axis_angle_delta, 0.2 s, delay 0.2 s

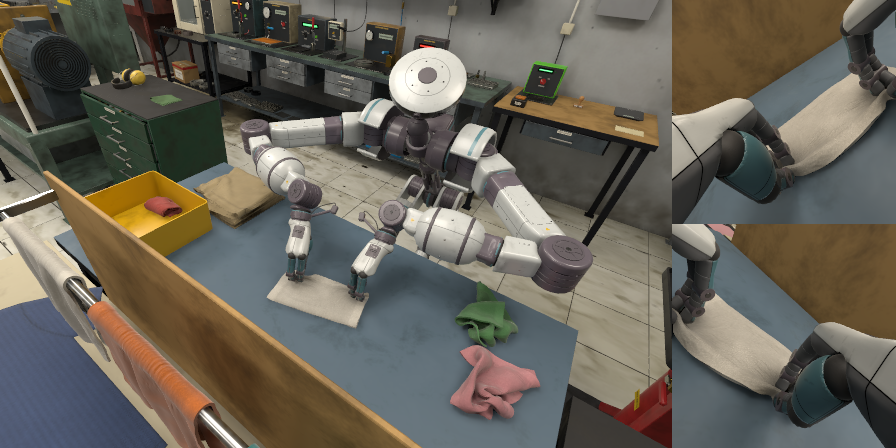R 734 -63 24, 12 7 -99, 89 43 14, 0, tips 23 51 151, 29 73 154, 6 70 153. L 675 122 22, 18 3 -98, -97 -14 -18, 0, tips 24 -51 151, 31 -71 155, 6 -68 153. Base. Camera 1312 461 825, -65 -45 -61, -60 80 5

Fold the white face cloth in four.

right position: 0.4 -0.1 1.0; rotation: -0.38 0.69 -0.61 0.2; gripper: 0.1; thumb: 0.1 2.0 -0.8; index: 0.0 -2.0 -0.7; middle: 0.1 -0.7 -0.3
left position: 0.2 0.0 0.9; rotation: 0.10 0.99 -0.01 0.3; thumb: 0.1 -2.3 -0.9; index: -0.2 2.0 -0.8; middle: 0.1 0.6 -0.2
base: 0.0 0.0 0.0
